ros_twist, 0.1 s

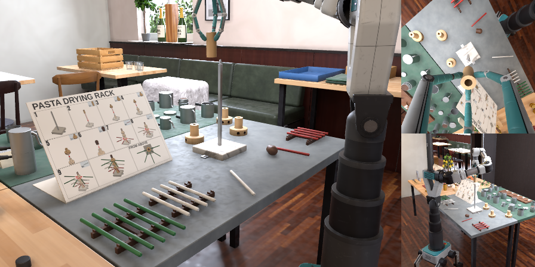R 498 -223 426, 0 0 -100, 0 100 0, 29, tips 0 -20 199, 18 11 199, -18 11 200. Base. Camera 172 1029 470, 27 -92 -29, -96 -28 -1

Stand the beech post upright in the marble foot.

twist: {linear: {x: -0.057, y: -0.036, z: -0.002}, angular: {x: 0.00, y: 0.00, z: 0.00}}
gripper: {position: 0.015}
thumb: {thumb_x: 0.000, thumb_y: 0.000, thumb_z: 0.000}
index: {index_x: 0.000, index_y: 0.000, index_z: 0.000}
middle: {middle_x: 0.000, middle_y: 0.000, middle_z: 0.000}
cmd_vel: {linear: {x: 0.000, y: 0.000}, angular: {z: 0.00}}
